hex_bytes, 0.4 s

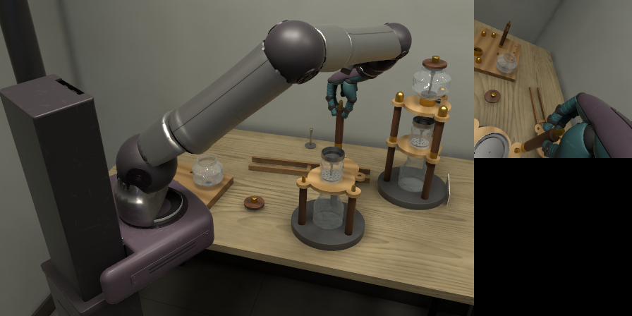R 241 535 1086, 0 100 3, -58 -2 81, 11, tips 14 32 124, 24 58 126, 6 60 125, -10 43 56, -22 42 50. Base. Camera 848, -2 52 85, 100 3 0

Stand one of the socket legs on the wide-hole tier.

8078018BD800800800FFF800800800800800800800800800800800800800800800800800800
